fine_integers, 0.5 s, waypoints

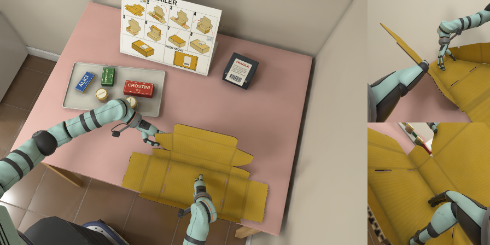R 589 -214 794, 3 1 -100, 78 63 3, 80, tips 13 -7 104, 18 85 105, 3 85 106. L 620 25 853, -7 -41 -91, -42 84 -35, 33, tips 47 -76 57, 25 -115 86, 3 -129 86. Base. Camera 369 -327 2080, 29 24 -93, 64 -77 0
58851,-21379,79359,13457,28094,304,8021,1289,-745,10400,1778,8534,10513,346,8540,10557,61983,2550,85278,6075,-28599,5961,3316,4698,-7646,5686,2467,-11548,8645,349,-12897,8563,0,0,0

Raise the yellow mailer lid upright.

58759,-21431,77821,13508,28413,-233,7510,1174,-186,10356,1765,8549,10570,494,8575,10778,54819,-1185,85855,4183,-27273,5678,3644,4567,-7901,5948,2227,-12500,7516,356,-12912,8504,-1,3,-1
